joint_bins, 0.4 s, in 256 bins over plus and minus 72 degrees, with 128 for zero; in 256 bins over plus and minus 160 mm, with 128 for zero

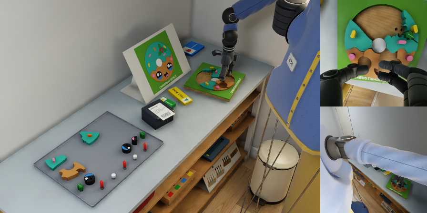R joints 87 130 -123 126 -61 -19 -152, 101 -690 66, -1 -1 -100, -59 -81 1, 21, tips 0 -22 158, 15 21 160, -15 21 160. Torso joints 857. Camera 851 949 1276, -18 -76 -63, -98 22 1

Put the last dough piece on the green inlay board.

130 114 135 137 117 128 149 71 128 119 128 128 136 128 128 137 128 131
